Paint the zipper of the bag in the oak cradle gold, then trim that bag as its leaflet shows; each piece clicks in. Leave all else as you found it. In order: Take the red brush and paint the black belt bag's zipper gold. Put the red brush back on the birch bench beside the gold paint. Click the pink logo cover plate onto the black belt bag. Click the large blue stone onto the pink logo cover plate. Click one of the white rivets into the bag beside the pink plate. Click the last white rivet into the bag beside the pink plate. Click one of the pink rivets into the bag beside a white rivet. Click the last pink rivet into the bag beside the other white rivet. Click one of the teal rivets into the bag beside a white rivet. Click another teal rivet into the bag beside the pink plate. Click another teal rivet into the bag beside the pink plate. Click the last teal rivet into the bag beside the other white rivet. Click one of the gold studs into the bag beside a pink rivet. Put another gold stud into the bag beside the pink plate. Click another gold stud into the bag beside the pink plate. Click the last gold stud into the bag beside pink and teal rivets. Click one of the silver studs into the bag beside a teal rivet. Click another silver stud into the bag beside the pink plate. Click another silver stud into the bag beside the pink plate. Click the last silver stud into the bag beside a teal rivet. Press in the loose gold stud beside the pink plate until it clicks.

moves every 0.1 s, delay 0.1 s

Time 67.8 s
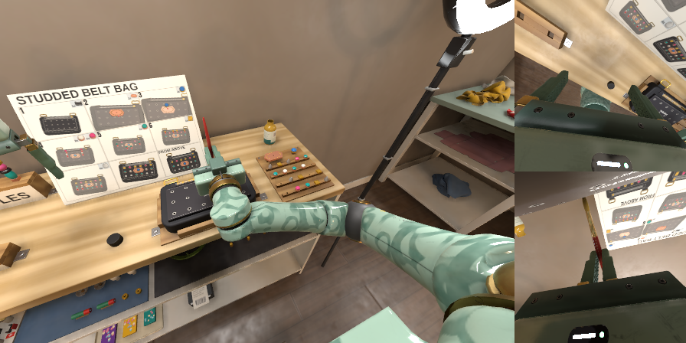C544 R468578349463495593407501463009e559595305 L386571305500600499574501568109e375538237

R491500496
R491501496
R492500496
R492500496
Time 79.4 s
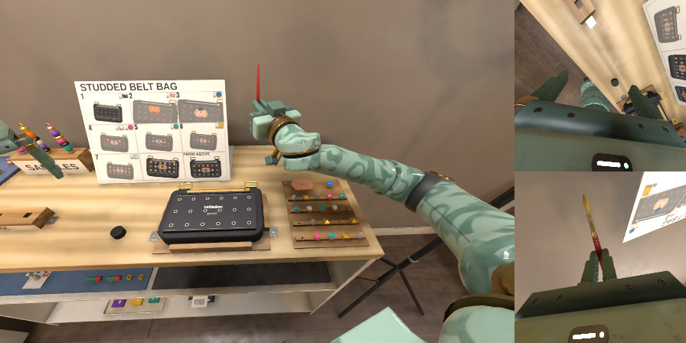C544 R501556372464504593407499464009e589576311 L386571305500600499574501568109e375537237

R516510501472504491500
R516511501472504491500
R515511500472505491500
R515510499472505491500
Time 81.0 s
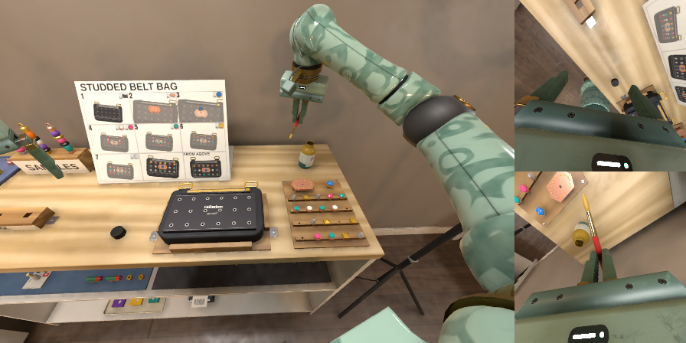C544 R533571375505599511412499547009e579542323 L386571305500600499574501568109e375538237

R512507509498528503500
R512508509498528503500
R512509510498528502500
R512510511498528502500
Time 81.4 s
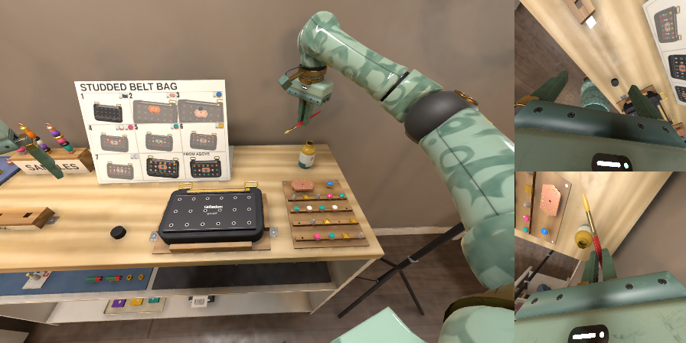C544 R538575380505600505440499580009e579541323 L386571305500600499574501568109e375538237

R512510511499528503500
R511510511499528503500
R511511510498528503500
R509512509498527503500
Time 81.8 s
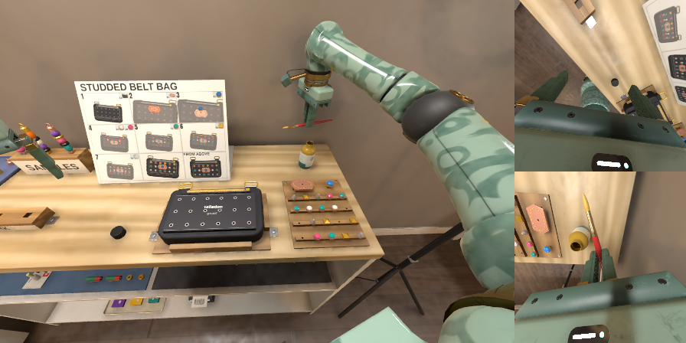C544 R542580384502600501474499596009e578541324 L386571305500600499574501568109e375538237

R507515507499518502500
R504517504500507501500
R502512501
hold
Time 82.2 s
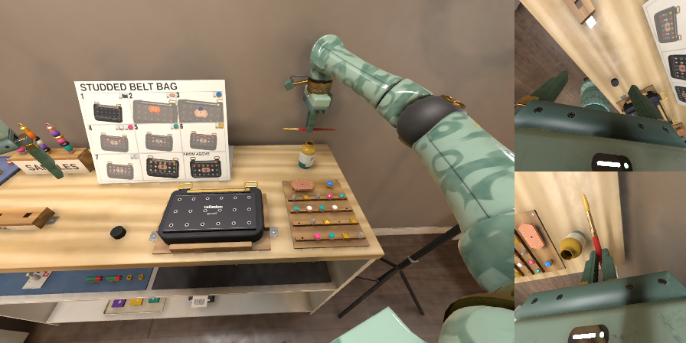C544 R545587387500600500496500600009e577544324 L386571305500600499574501568109e375537237

hold
hold
hold
hold
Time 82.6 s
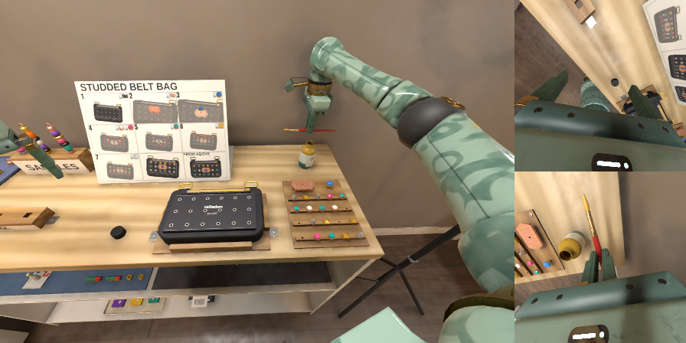C544 R545587387500600500495500600009e578544324 L386571305500600499574501568109e375538237

hold
R501510504
R501521508
R501526507
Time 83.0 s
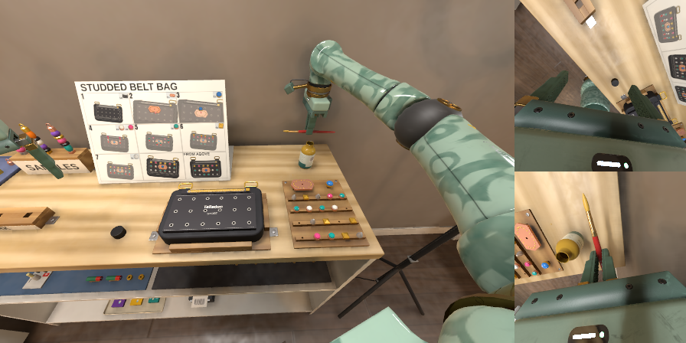C544 R545590388500600499495501600009e577545324 L386571305500600499574501568109e375538237

R501526504
R500526501
R500526500
R500525499
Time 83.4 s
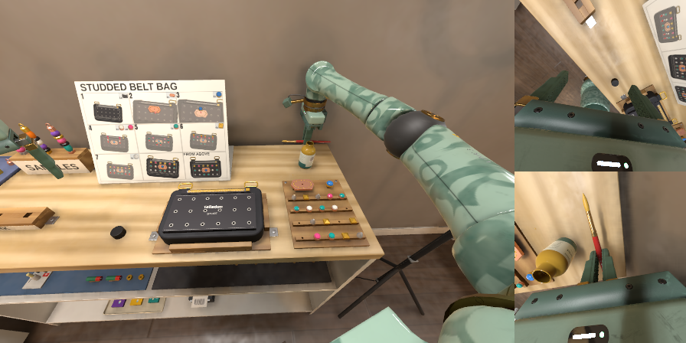C544 R545602390500600500495500600009e574551324 L386571305500600499574501568109e375538237

R500522499
R500517499
R500512499
R500505500
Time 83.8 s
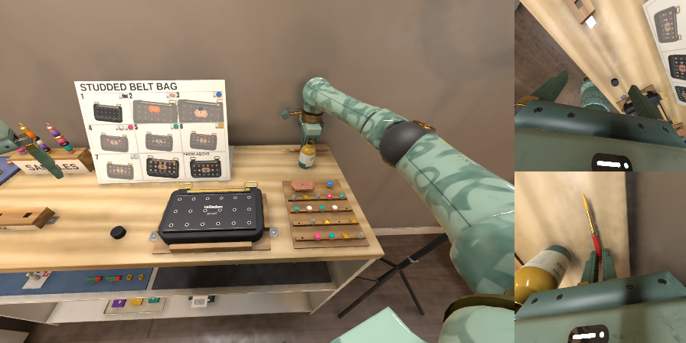C544 R545611390500600500495500600009e574555323 L386571305500600499574501568109e375537237

hold
hold
hold
R500499499500500500511
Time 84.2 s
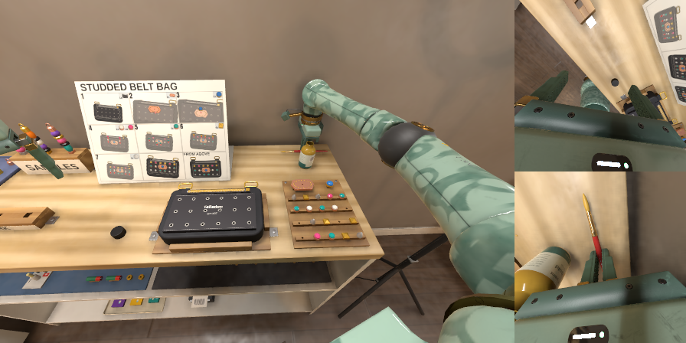C544 R545612390500600500495500600009e573556323 L386571305500600499574501568109e375538237

hold
R500498500
R500495500
R500490499
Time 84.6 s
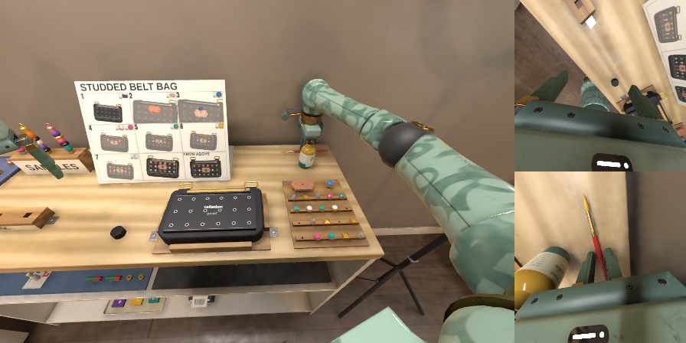C544 R545611390500600500495500600020e573556323 L386571305500600499574501568109e375538237

R501483499
R501474500
R500464500
R500456499
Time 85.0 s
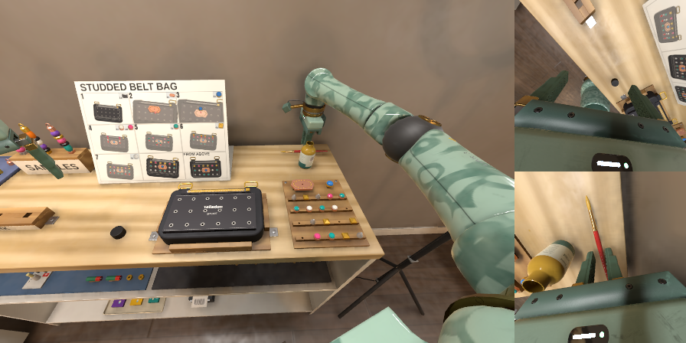C544 R545600390500600500495500600020e574551324 L386571305500600499574501568109e375537237

R500453498
R500453496
R500460485
R501468472
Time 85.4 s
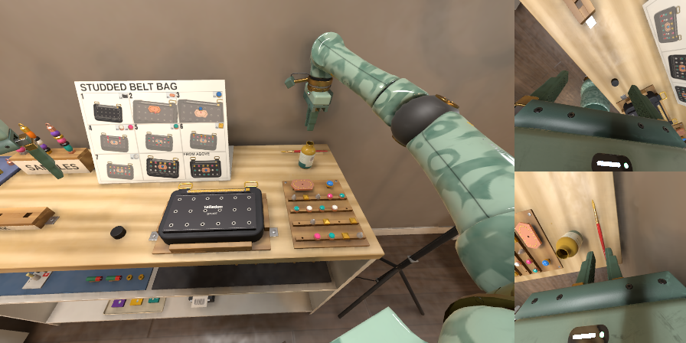C544 R545582388500600500495500600020e575544324 L386571305500600499574501568109e375538237

R503478471
R502487477
R501495486
hold
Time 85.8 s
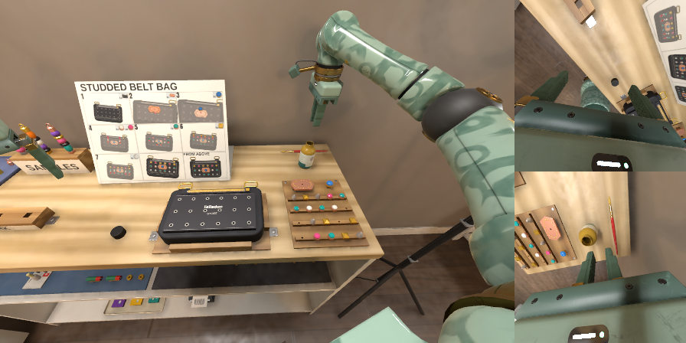C544 R546574378500600501495499600020e586539321 L386571305500600499574501568109e375538237

hold
hold
hold
B498505494
